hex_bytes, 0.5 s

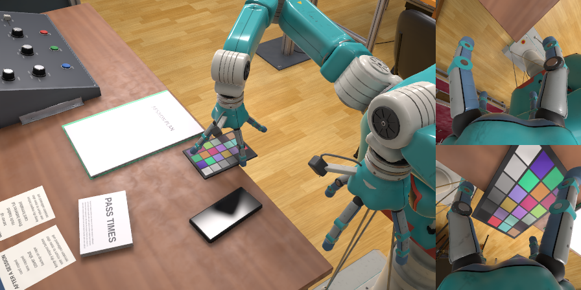R 33 679 736, 1 100 0, -41 1 91, 126, tips 0 -73 123, 94 0 110, 0 72 123, -94 0 110. L 228 519 382, 0 100 0, -53 0 85, 126, tips 0 73 123, 73 0 123, 0 -73 123, -73 0 123. Camera 703, 0 68 73, 100 -1 0

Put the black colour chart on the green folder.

7DB7F9820806802696000800800800800800800800800800800800800800800800800800800000800800800800800800800800800800800800
